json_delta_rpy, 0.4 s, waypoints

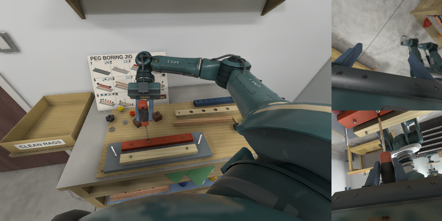R 392 -172 189, -65 45 -61, -57 -82 -1, 30. L 271 514 289, 0 0 -100, 0 -100 0, 110. Base. Head -36 42. Camera 97 -49 501, 60 -44 -67, -59 -81 0

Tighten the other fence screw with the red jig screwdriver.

{"right": {"position": {"x": -0.5, "y": 0.0, "z": -0.1}, "rotation": {"roll": -0.1, "pitch": -0.2, "yaw": 12.2}, "grip": 0.00}, "left": {"position": {"x": -0.2, "y": 0.0, "z": -0.1}}, "base": {"forward": -0.6, "left": -0.3, "turn_left": 0.0}}
